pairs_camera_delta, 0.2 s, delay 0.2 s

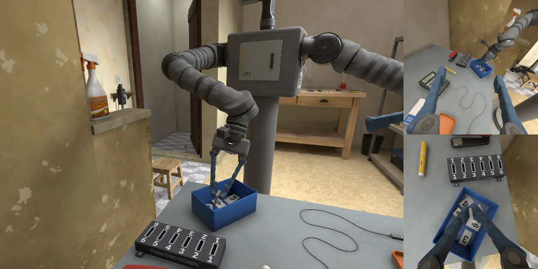R 46 162 589, -27 96 -8, -93 -24 27, 6. L 381 -4 419, -93 32 19, 9 -29 95, 124. Camera 394, -1 -96 -28

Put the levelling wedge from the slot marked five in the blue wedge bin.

R: position x=+0 y=+21 z=+6 rotation rx=-0.5 ry=-0.1 rz=+0.3 grip=+24 | L: position x=+0 y=+0 z=+0
